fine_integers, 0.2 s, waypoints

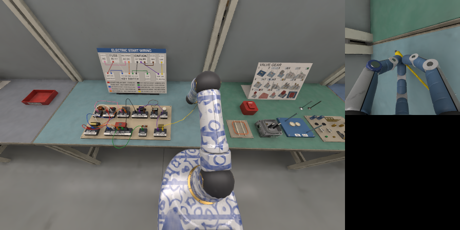R 683 -103 54, 59 -51 -62, -45 44 -78, 2, tips 0 -9 147, 8 3 145, -8 3 145. Base. Head 0 55. Camera 13 151 771, 57 0 -82, 0 -100 0
68270,-10280,5382,-10079,23271,-10981,191,0,-921,14720,842,251,14490,-842,275,14501,0,0,0,-3,9603

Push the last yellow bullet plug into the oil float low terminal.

66459,-6781,8471,-8683,24035,-9141,0,0,-680,14833,-434,-111,13752,377,-68,13764,-5,-21,1,-4,9603
